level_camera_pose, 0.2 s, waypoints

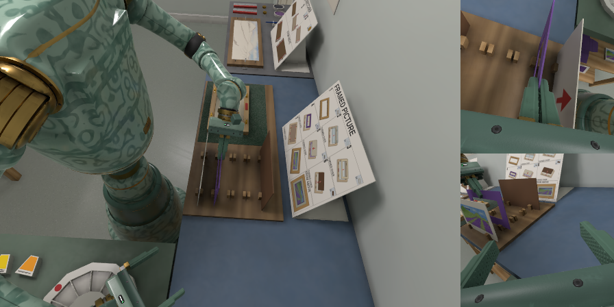R -128 661 134, 76 18 62, 63 -1 -78, 110. L -1 661 490, -13 76 -64, -99 -13 5, 1. Base. Camera 799, 3 80 60, 100 -4 0
R468665284576518562563499422110 L500665373487576436401487505001 B500500500

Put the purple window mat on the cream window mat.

L502655376488576436401487504000 B500499500
